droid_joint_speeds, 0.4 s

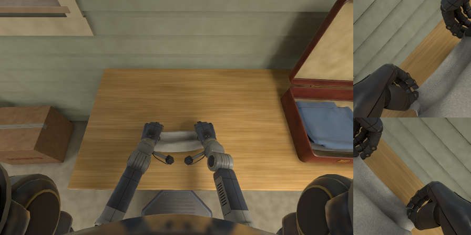R joints 21 -22 -26 93 12 -14 -32, 427 -95 853, 41 1 -91, 87 28 40, 0, tips 15 46 121, 19 60 126, 4 57 125, -12 52 122, -28 54 110. L joints 7 -21 -20 93 -25 -15 13, 423 94 850, 40 1 -92, -89 24 -38, 0, tips 18 -46 122, 24 -59 126, 4 -54 125, -13 -50 122, -28 -52 109. Torso joints 716. Base. Head 1 60. Camera 98 2 1561, 50 1 -87, 2 -100 0

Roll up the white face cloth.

[-0.62, -0.13, 0.38, -0.11, 0.22, 0.68, -0.07, 1.00, 0.000, 0.000, 0.000, 0.000, 0.000, 0.000, 0.000, 0.000, 0.000, 0.000, 0.000, 0.000, 0.000, 0.000, 0.000, 0.60, -0.35, -0.18, -0.11, -0.42, 0.79, -0.01, 1.00, 0.000, 0.000, 0.000, 0.001, 0.004, -0.001, 0.002, 0.003, -0.001, 0.000, 0.000, 0.000, 0.000, 0.000, 0.000, 0.000, 0.000, 0.000, 0.000, 0.00, 0.00]
